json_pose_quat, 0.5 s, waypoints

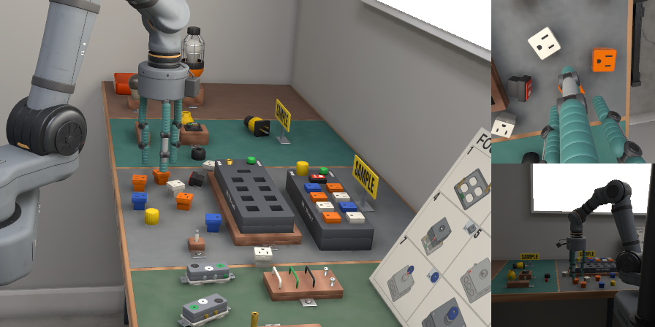R 391 307 872, 0 0 -100, -82 -57 0, 50. Base. Camera 229 -1182 1425, 21 91 -34, 98 -20 7
{"arm": {"position": [0.391, 0.307, 0.872], "rotation": [0.001, 0.885, -0.466, 0.002], "gripper": 0.050}, "base": [0.000, 0.000, 0.000]}

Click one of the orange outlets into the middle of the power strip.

{"arm": {"position": [0.389, 0.306, 0.869], "rotation": [0.002, 0.886, -0.465, 0.000]}}
